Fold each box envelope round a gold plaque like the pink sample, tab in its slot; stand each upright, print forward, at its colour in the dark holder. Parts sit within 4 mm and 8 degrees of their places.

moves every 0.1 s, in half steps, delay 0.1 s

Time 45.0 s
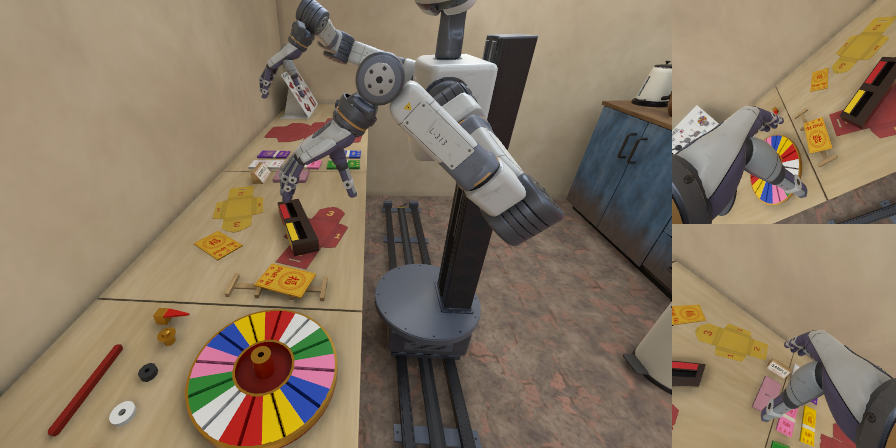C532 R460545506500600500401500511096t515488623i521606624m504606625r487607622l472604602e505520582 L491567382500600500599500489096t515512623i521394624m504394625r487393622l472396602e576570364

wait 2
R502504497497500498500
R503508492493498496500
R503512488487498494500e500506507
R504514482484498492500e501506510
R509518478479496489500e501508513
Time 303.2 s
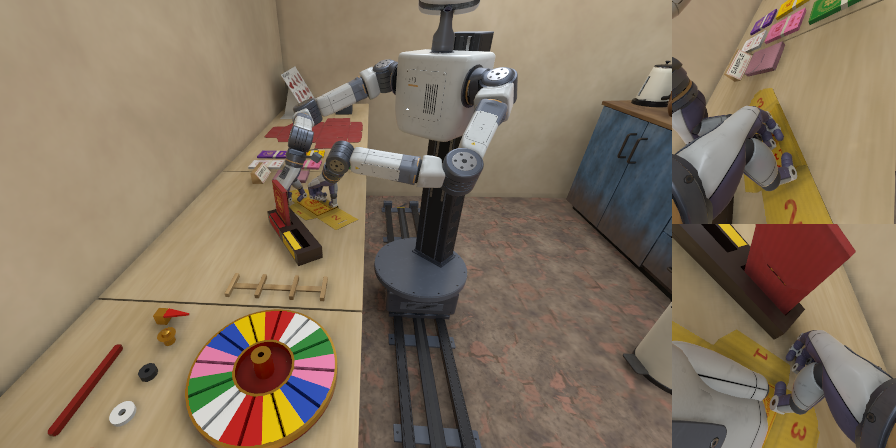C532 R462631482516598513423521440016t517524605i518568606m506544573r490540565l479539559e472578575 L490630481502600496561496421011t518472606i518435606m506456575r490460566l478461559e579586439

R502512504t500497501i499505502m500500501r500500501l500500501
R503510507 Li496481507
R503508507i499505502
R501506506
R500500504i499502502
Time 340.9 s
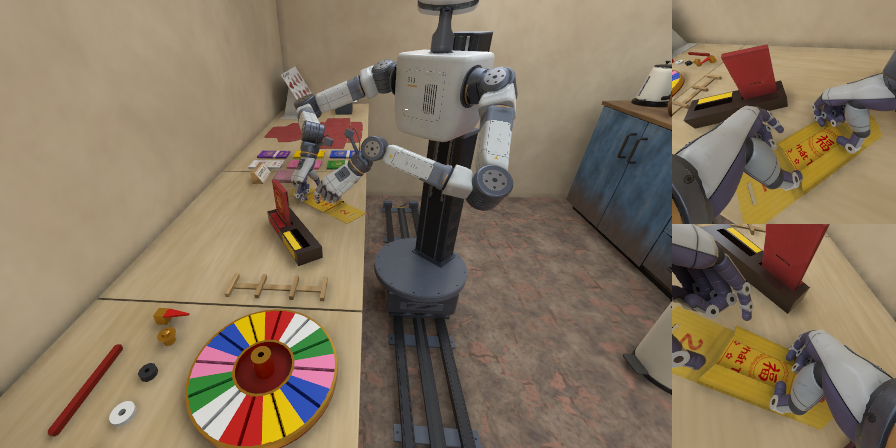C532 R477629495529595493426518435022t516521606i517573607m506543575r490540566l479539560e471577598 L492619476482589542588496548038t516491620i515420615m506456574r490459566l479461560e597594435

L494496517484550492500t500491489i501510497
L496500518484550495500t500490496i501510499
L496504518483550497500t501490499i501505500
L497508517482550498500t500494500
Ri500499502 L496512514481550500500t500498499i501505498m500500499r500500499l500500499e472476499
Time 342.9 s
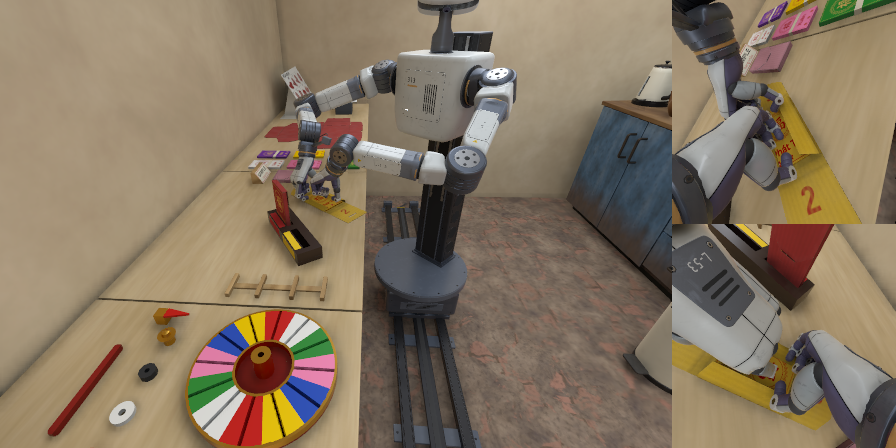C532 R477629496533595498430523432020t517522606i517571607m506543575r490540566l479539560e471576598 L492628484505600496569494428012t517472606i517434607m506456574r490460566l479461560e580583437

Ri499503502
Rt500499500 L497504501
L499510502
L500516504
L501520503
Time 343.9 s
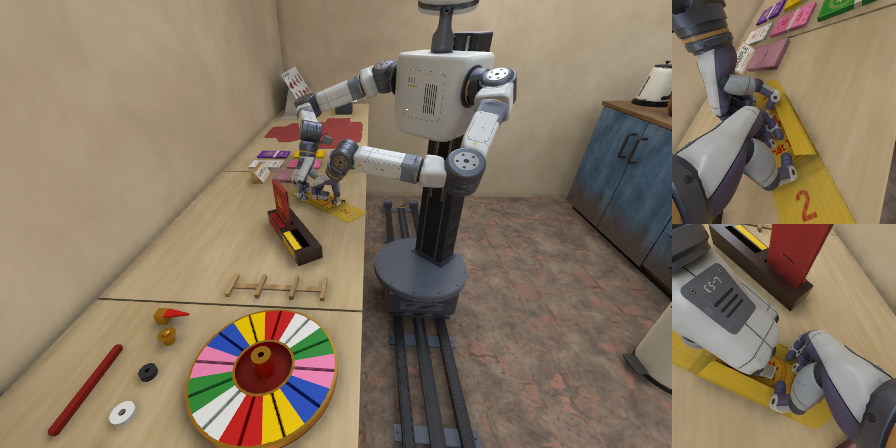C532 R477629497530595495429519432021t517522606i516573608m506543575r490540566l479539560e471576600 L492631485504600496569495428011t517472606i518435605m506456574r490460566l479461560e580586438

R503506507494500506500
R503508507t500498501e501496510 L502512497i499498504
R502512504501500498500t499498501i500499500 L502510497
R502516501504500498500t499497501i500499499 L502508497i499497504
Ri500498500 L501500498
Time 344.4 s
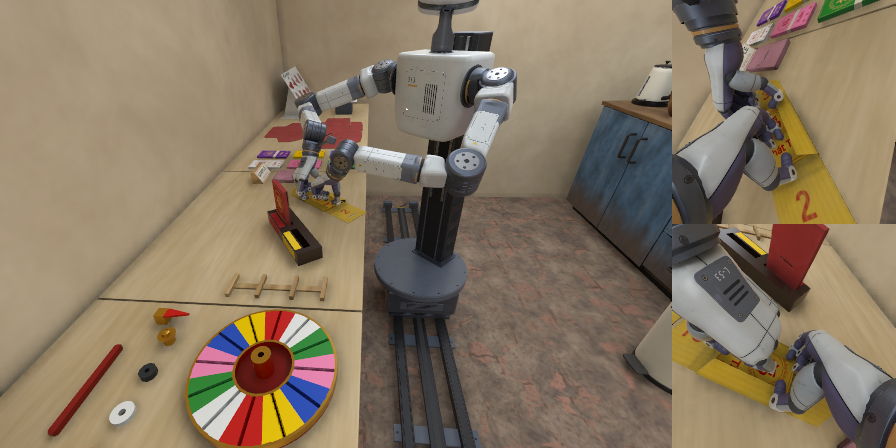C532 R478629498527596492429514431021t517522606i516574609m506543575r490540566l479539560e471576601 L492631485504600496569495428011t517472606i518435607m506457574r490460566l479461560e580585438

Ri500499500 L502496501
Ri500499501 L504496505
Ri500499501 L507498507
R504512505t499498500 L509500508
L509502508
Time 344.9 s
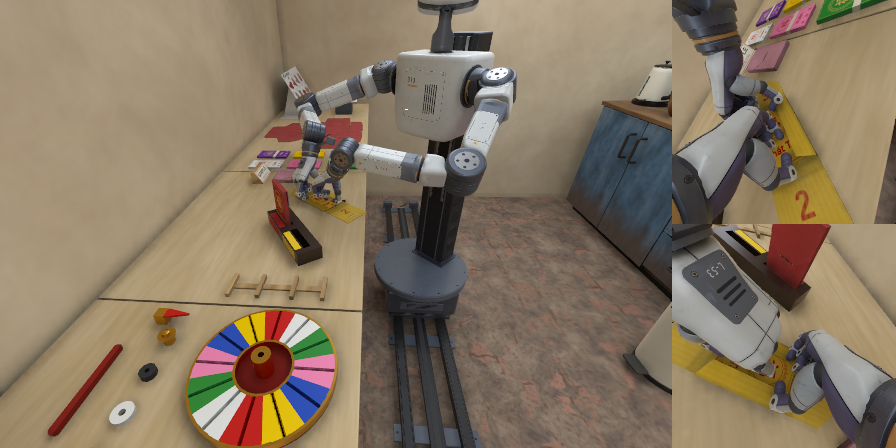C532 R477629497527596492429515431021t517522607i517573607m506543575r490540566l479539560e471576601 L493630486504600496569494428013t517472606i517433610m506456574r490460566l479461560e581585437

Ri500499501 L507502507i500500499
L506502506
Rt498499501 L506500506i500501499
Ri499500502 L504500505t500500501i500501499
Rt499500500
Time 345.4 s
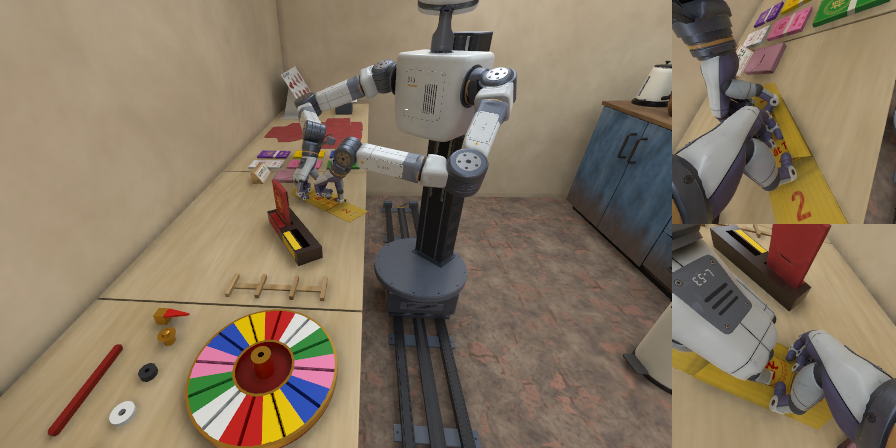C532 R478629498527596493429515431022t516520607i517571607m506543575r490540566l479539560e471576601 L495630487505600496569494428013t517472606i517433609m506456574r490460566l479461560e582585437

L498500499i500502498
L493500496
L491498492
Rt501500500i499502502 L491494492
Rt501500500 L493492493e495490497
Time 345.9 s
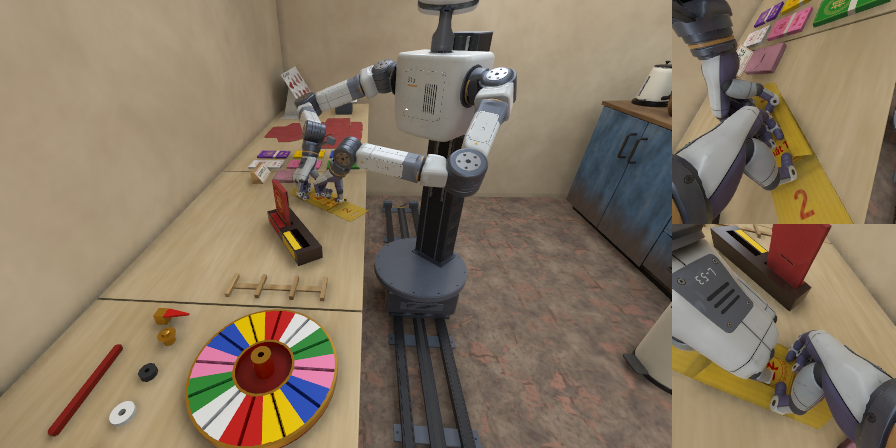C532 R478629498527596492429515431021t516521606i517571607m506543575r490540566l479539560e471576601 L494630487505600496569494428012t517472607i517434607m506456574r490460566l479461560e581585437

L495490497i500500501e496488495
Rt501500500i499503502 L498490499
hold
hold
Rt500500501
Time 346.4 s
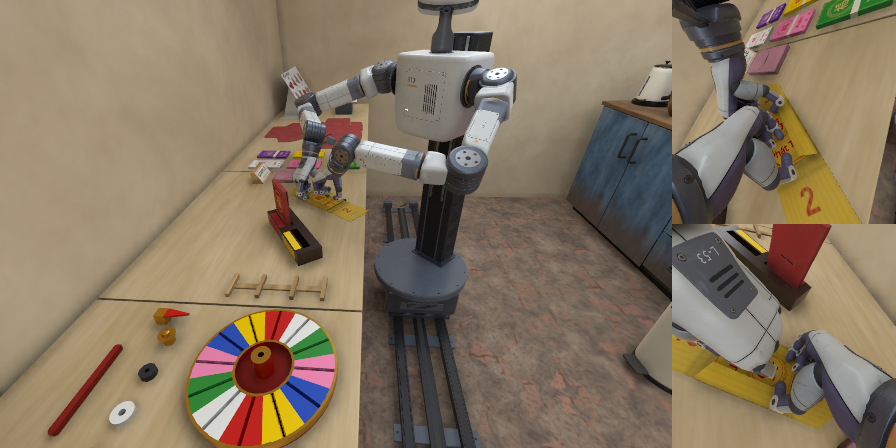C532 R478629498527596492429515431021t517522606i517571607m506543575r490540566l479539560e471576601 L494628486505600496569494428012t517472607i517434608m506456574r490460566l479461560e580583436

hold
Ri499503503
hold
Ri499504502
Ri499504502 L501500503500498500500
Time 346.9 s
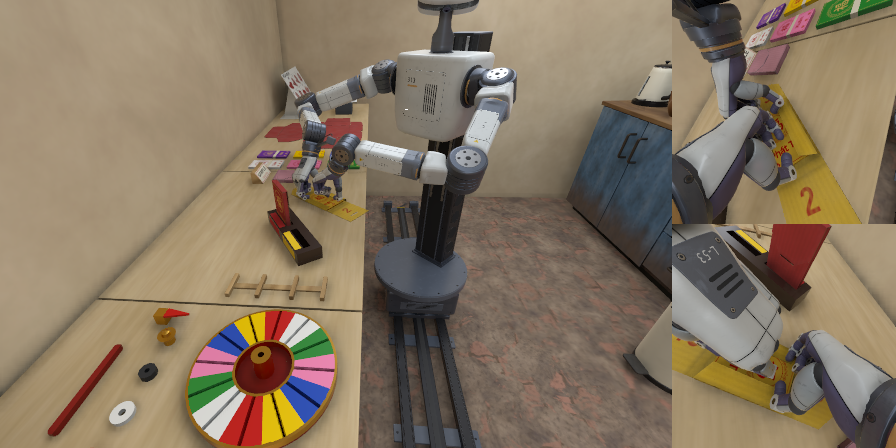C532 R478629498527596492429515431020t517522607i517571608m506543575r490540566l479539560e471576601 L494628486505600496569494428012t517472607i517434608m506456574r490460566l479461560e580583436

L506498509500494500500
L509498513
Ri499504502 L509498513
L508500510
Rt501498500i499504502 L507504507
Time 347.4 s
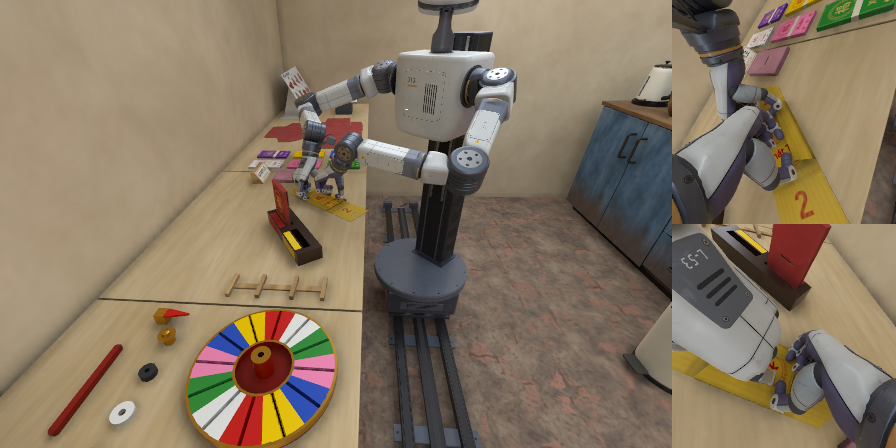C532 R478629498527596492429515431020t517522607i517572607m506543575r490540566l479539560e471576601 L496627489504600496571494430012t517472607i517434608m506456574r490460566l479461560e582584436

L504510505
Ri499505503 L502514504
L501518503
L502522501
R502510501501498498500 L501526498
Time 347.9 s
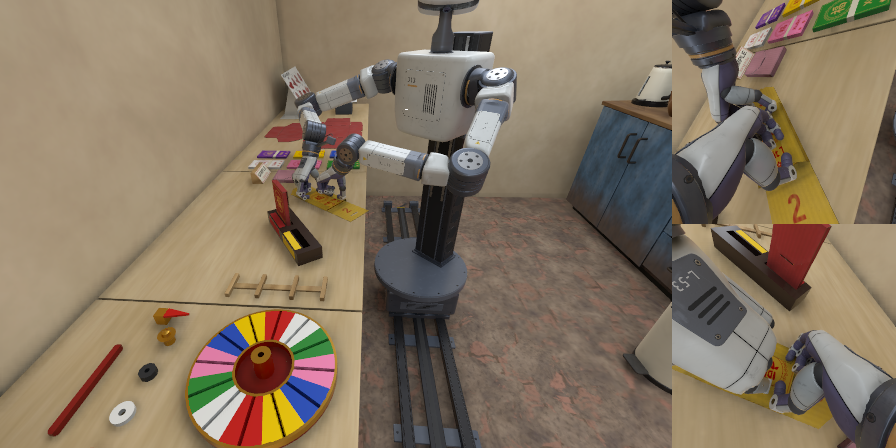C532 R478629498527596492429514431022t517521606i517572608m506543575r490540566l479539560e471576602 L497630490504600496571494430012t517472607i517434608m506456574r490460566l479461560e582585436

R499504502499494502500t499501500 L502528497i500499500
R497498501494494506500 L505530496
R498490499489498510500i499504501 Li499498503
R497484498481500519500i499502500 Li499498504
R497480498472500525500i500500499 Lt500498500i499499503
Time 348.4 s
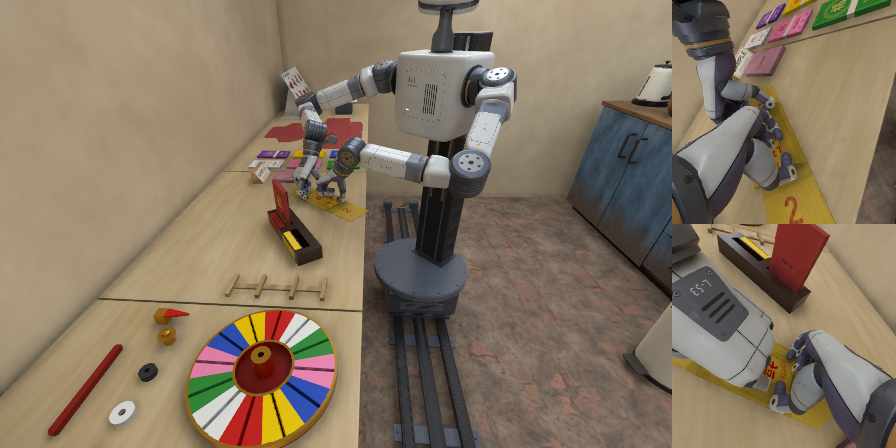C532 R478628498522597488430507429023t516522606i516576610m506543575r490540566l479539560e472576605 L496631490503600497571496430011t517472606i518435605m506456574r490460566l479461560e583586437

R490484489471502527500i500498499 Lt501495499i500501502m500500497r500500498l500500498
R480494478477506521500i500497499 Lt501493498i500503501r500500497l500500497
R471504468487510513500i500497499 Lm500500497l501500497
R466510464493512507500 Lt500497499m500500497r500500497l501499497
R465512466497510505500i500498499 Lt500500501m500500497r500500497
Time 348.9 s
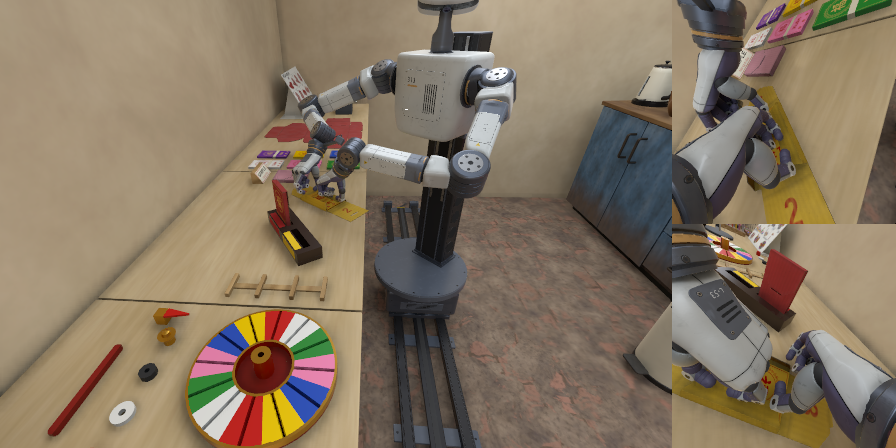C532 R473625493503595470428481433022t516522606i516573608m506543575r490540566l479539560e474582605 L496631490503600497571496430004t518466604i518437603m506456571r490460563l479461557e583586437

R468514468499506502500e496506472 Lt500502501i500500503m500500497l500500498
R472510473 Lt500503501m500500497r500500497l500500498
R477504476 Lt500504502i500500504m500500497r500499498
R481502481 Lt499504502i499499504l500499499
R483500482 Lt500504502m500500501r499499501l500499501
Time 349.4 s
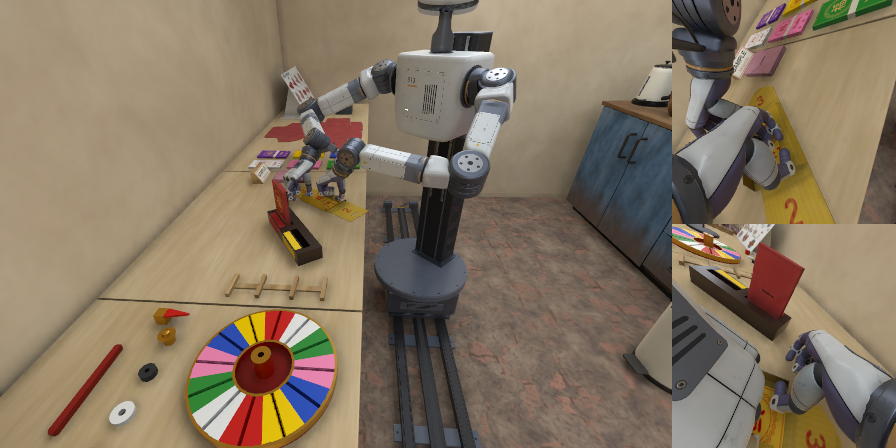C532 R466627486501595469426480436021t516522607i517572608m506543575r490540566l479539560e473582599 L496631490503600497571496430005t518466604i518437603m506456566r491460559l479460554e583586437

R483502482 Li499498504m500500503l500500502
R485506483 Lt500504501m500500504r500500503
R486510484 Lm500500503l500501502
R489514488 Lm500500502r500500502l500500502
R490516489t501501500 Lt500501501i499499504
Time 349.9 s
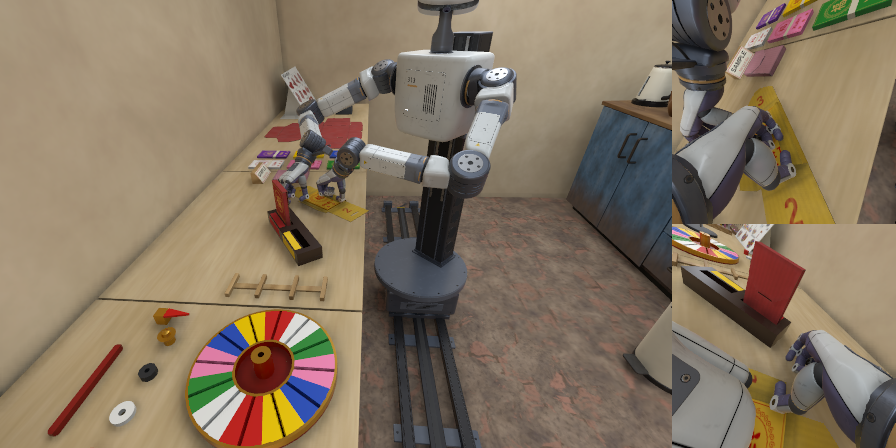C532 R462628482501595469426480436021t516521607i517572608m506543575r490540566l479539560e473583596 L496631490503600497571496430008t517470605i518436604m506457570r490459562l478460556e583586437

R493518493 Lt500498500i500501503m500500499r500500499l501500499
R496516495 Lt500497500i500502503m500500497r500500497l501499498
hold
R500502500503502499500 Lt501499500i500501503m500500497r500500497l500499498
R504494505508502495500 Lt500501501m500500497r500499498l500500498
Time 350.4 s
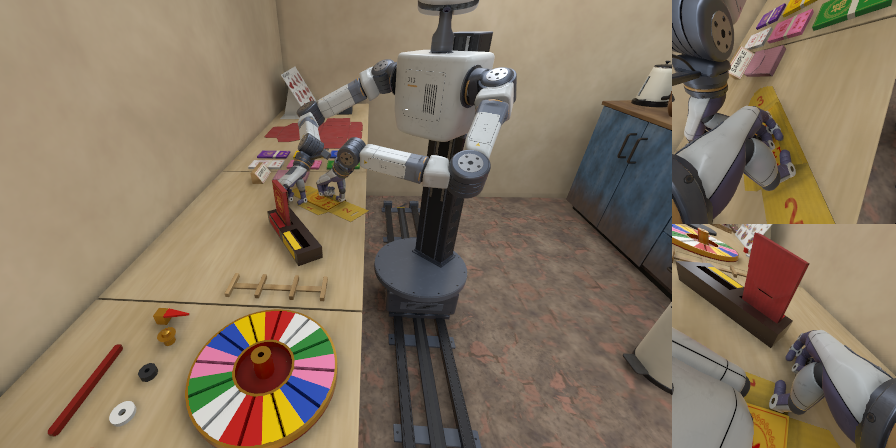C532 R461630481501595469426480436020t517522606i517572608m506543575r490540566l479539560e473584595 L496631490503600497571496430006t517467605i518437604m506456568r490459560l479459555e583586437

R509486508517498492500t499499500 Lt500502501i499499503m500499498
R513484513525494490500t499498500 Lt500503501m500500501r500499501l500501500
R518488513531492489500t499499500e484462473 Lm500500503r500500502l500501502
R519496514535490489500e485464467 Li499498504m500500504r500501503
R518504513539490487500e489470458 Lt500502501m500500503r500501503l501500503
